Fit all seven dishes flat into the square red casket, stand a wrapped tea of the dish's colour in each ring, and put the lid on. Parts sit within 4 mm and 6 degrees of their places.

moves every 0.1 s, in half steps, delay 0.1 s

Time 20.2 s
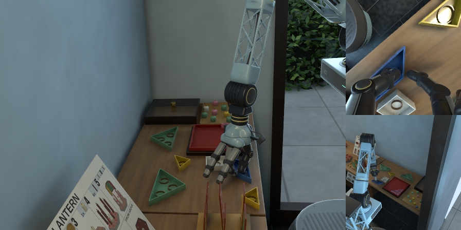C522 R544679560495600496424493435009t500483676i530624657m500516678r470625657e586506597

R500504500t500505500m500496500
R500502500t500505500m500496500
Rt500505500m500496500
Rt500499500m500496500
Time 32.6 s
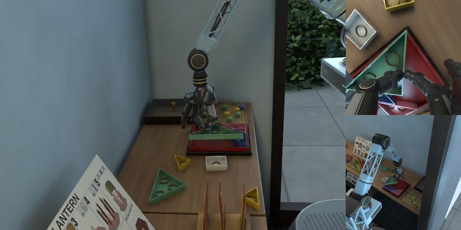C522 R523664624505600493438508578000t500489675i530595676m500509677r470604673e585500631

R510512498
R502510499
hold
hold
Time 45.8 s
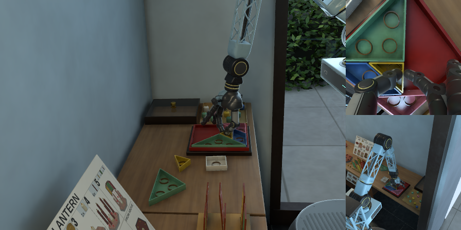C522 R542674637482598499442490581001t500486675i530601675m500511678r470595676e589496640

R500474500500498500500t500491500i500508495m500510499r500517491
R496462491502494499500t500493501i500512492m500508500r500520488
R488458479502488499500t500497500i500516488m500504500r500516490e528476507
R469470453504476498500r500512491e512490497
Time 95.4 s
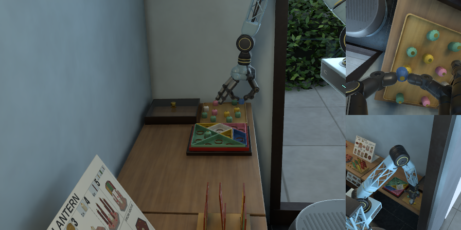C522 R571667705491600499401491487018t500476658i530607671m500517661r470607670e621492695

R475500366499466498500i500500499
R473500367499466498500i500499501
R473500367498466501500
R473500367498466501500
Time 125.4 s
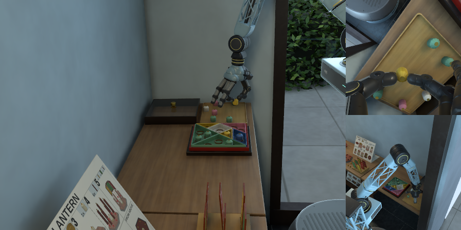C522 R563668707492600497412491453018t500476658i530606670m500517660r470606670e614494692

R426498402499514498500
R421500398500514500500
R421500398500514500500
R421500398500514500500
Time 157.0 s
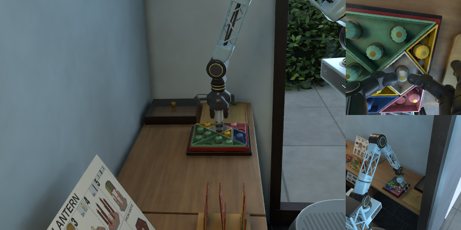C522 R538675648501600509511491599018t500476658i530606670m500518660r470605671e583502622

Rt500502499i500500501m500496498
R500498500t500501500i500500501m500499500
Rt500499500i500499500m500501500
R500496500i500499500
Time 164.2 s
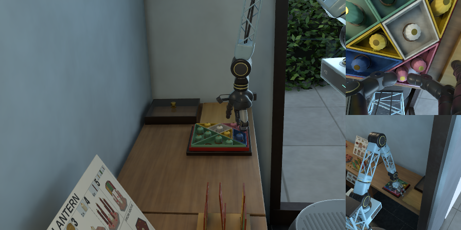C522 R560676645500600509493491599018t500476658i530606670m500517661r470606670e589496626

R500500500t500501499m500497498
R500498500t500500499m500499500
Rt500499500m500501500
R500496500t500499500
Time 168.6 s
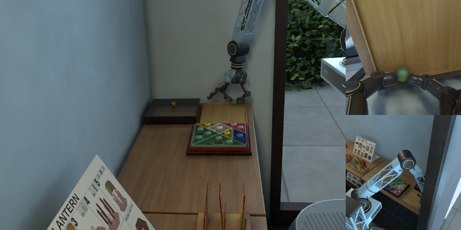C522 R567680739492600503407491535018t500477658i530624657m500518661r470625657e608507702

Rt500503499i500493506m500495498r500493506
R500498500i500492506r500492506
R500486500i500493505r500493506
R499470498i500493505r500493505
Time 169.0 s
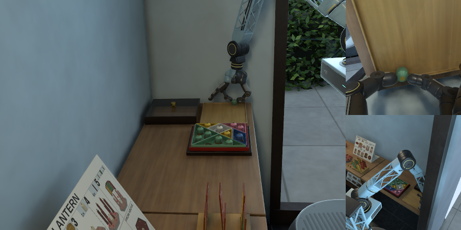C522 R567680739492600503407491535018t500476658i530616663m500518660r470616664e608507702

R496446486i500494504r500494504
R489432468i500495504r500497502
R475436437i500495504r500497502
R465456406
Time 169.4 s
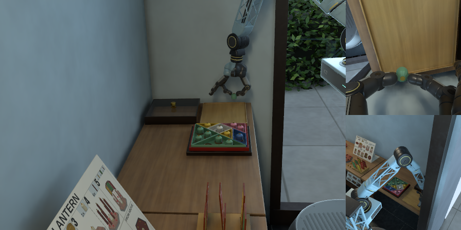C522 R565667733491600503407491535018t500476658i530609669m500518660r470610669e610497692

R456480388
R454494378
R454500374
R451500373
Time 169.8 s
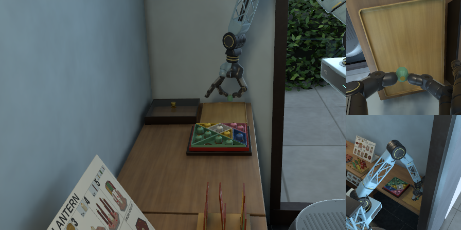C522 R558665712492600503407491535018t500476658i530607670m500518660r470608670e606493680

R451498373
R452500374
R454500374
R454500374
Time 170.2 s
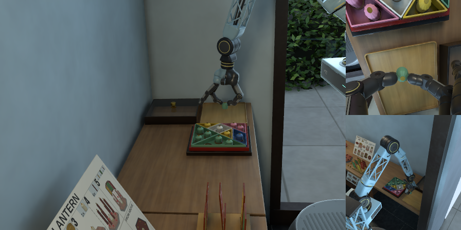C522 R548665686492600503407491535018t500476658i530607671m500518660r470608670e598492662

R452500374
R451500373500500500500
R451500373
R454500374
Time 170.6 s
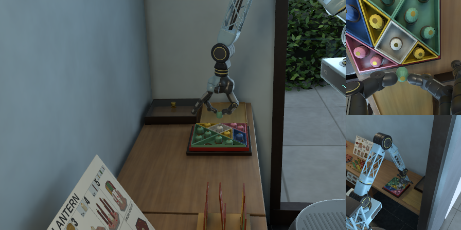C522 R538665659492600503407492536018t500476658i530607671m500518660r470608670e593492642

R452500374
R452500374
R453500376
R456504383
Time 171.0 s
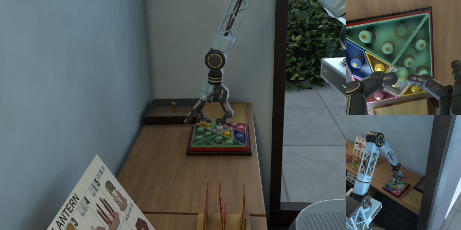C522 R529665633492600503407492536018t500476658i530607671m500518660r470608670e590495622

R465512406
R475522432
R486524465
R496518486
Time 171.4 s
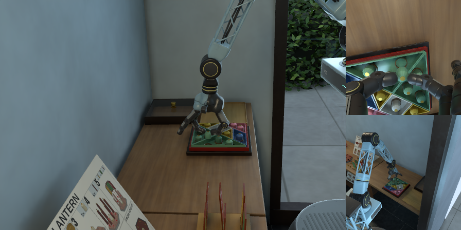C522 R523668615493600503407492536018t500476658i530607671m500518660r470608670e588500608

R500510500
R501502502
hold
hold
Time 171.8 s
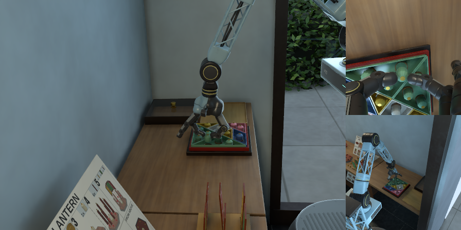C522 R523670615492600503407492536018t500476658i530607671m500518660r470608670e586502607

R500504500
R500510500
R500520500
R500526500
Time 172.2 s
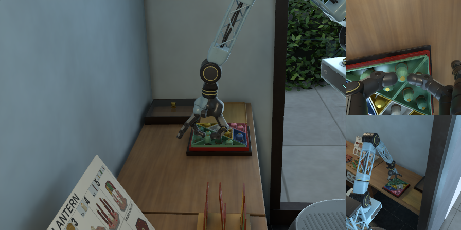C522 R523671614492600503407492536018t500476658i530607671m500518660r470608670e586502607

R500524500
R499516498
hold
R500502500
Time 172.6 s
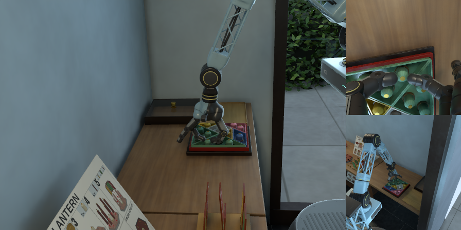C522 R522675614492600503407492535018t500476658i530607671m500518660r470608670e583505607

hold
hold
Rt500501500m500497499
Rt500500501m500499500
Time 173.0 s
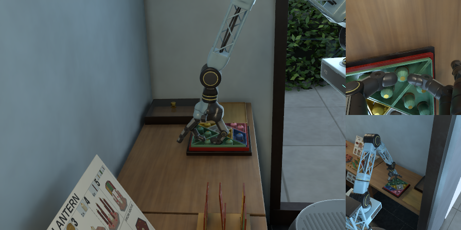C522 R522675614492600503407492536018t500476658i530607671m500518660r470608670e583505607

Rt500499500m500501500
hold
Rt500498500m500502500
Rt500497500i500504497m500504500r500504497
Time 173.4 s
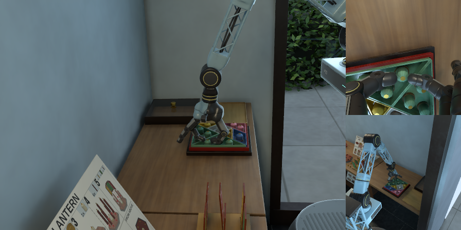C522 R522676614492600503407492536020t500475658i530607671m500519661r470608670e583505607

Ri500511492m500505500r500510493
Rt500499500i500514490r500512491
Ri500512491r500511492
Ri500507494r500507494
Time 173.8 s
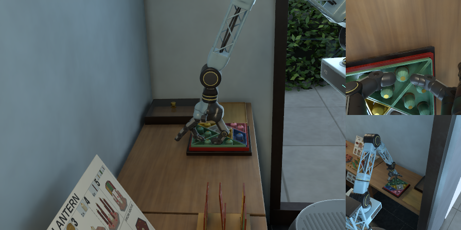C522 R522676614492600503407492536026t500474658i530619662m500523661r470618662e583505607

Rt500501500i500504496
Rr500503498
hold
Ri500501499
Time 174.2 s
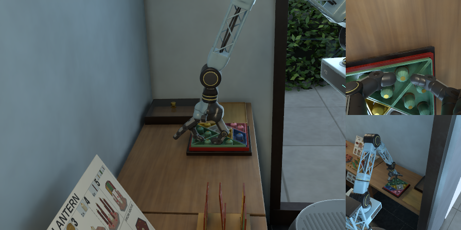C522 R522676614492600503407492536026t500474658i530624657m500524661r470625657e583505607

hold
R500494500r500501499
R500480500
R499466507500502500500t500497500m500503500
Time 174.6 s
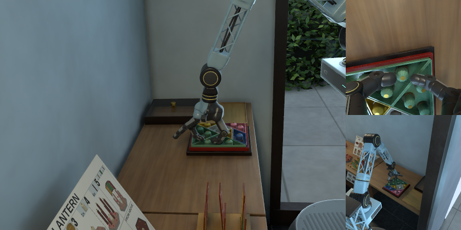C522 R522675614492600503407492536026t500474658i530624657m500524661r470623658e583505607

R494456520500504500500t500495500m500504500r500502498
R486462546500506500500t500496500
R477478577500512500500e498496529
R470494605501516502500e485508543
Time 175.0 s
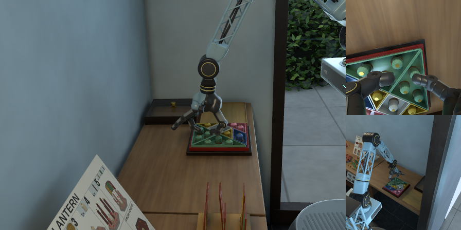C522 R521667621492600503408491539033t500470658i530624657m500527661r470623659e587501609

R465500618501518502500m500501499r500503497e475514556
R463500628503518501500e474516563
R464500630501520502500e474520563
R463502628501520502500e476524562
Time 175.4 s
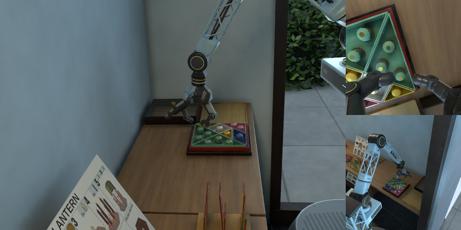C522 R513667645492600505414490550035t500470658i530624657m500528660r470623659e583503620

R462498626501520502500
R463500628504518503500
R463500628504518503500
R463500628502520504500
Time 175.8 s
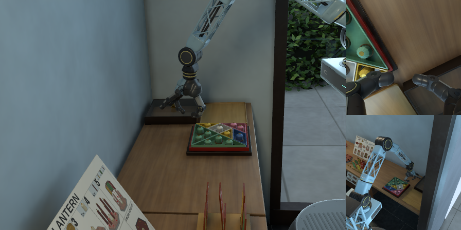C522 R505667671492599507422489561035t500470658i530624657m500528660r470622659e577509632

R463500628501520502500
R463500628501520502500
R462500626504518503500
R462500622504518503500
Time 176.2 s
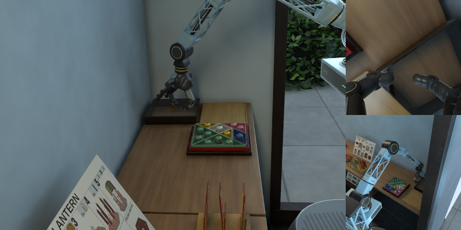C522 R496667701492599509433488573035t500470658i530624657m500528660r470622659e571519648

R465500614504518503500
R473500592502514504500
R481500562502508504500
R491498533501504502500
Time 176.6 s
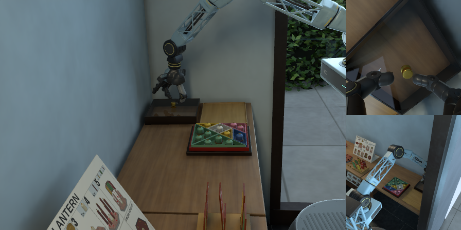C522 R490667719492599511440487579035t500470658i530624657m500528660r470622659e568527656

R497498512
R499500503
hold
hold
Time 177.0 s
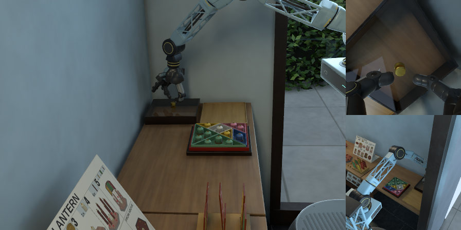C522 R489667722492599511441486580035t500470658i530624657m500528660r470622659e568529659

R497506499
R497514499
R497526499
R499532498t500502500m500498500r500502498
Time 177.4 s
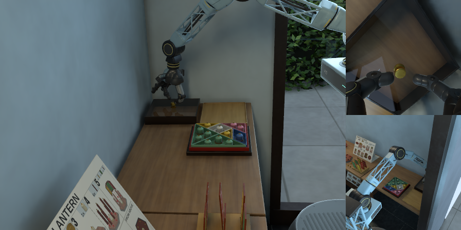C522 R489669722492599511441486579035t500470658i530624657m500528660r470622659e567530659

R499528498t500506500m500495500
R501520497t500505500
R500510500t500499500m500495500
Rm500495500
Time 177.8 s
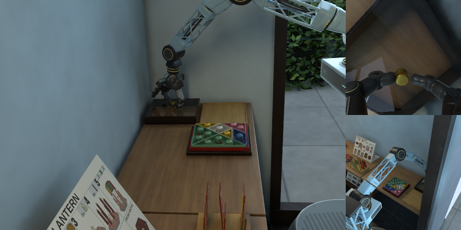C522 R489674721492599511441486579027t500474658i530624657m500524660r470621660e566533659

Rm500495500
Rm500495500
Rm500495500
Rt500502500m500499500
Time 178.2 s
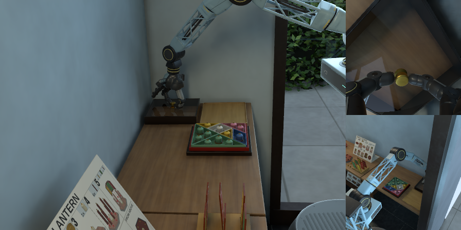C522 R488674722492599511441486579025t500471658i530624657m500519660r470621660e566533660

Rt500505498i500498502m500495497r500502498
Rt500510496i500495504m500488493r500499501
Rt500513494i500493506m500481489r500495504
Rt500513494i500492506r500493506
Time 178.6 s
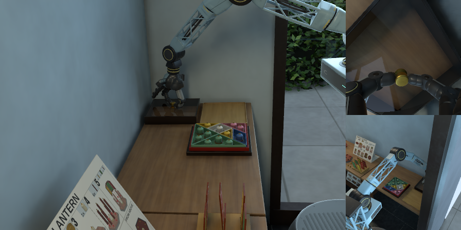C522 R488674722492599511441486579020t500474657i530621659m500517659r470620661e566533660

Rt500513494i500492506m500480489r500492506
Ri500492506r500493505
Ri500492505r500495503
R500496500i500492505r500499501
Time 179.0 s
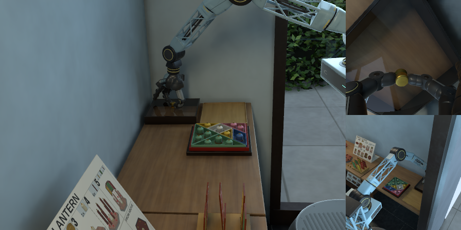C522 R488674722492599511441486579019t500475657i530612667m500517659r470608670e566533660

Ri500492505
Rt500513494i500492505r500503498
Ri500492504
Ri500492504
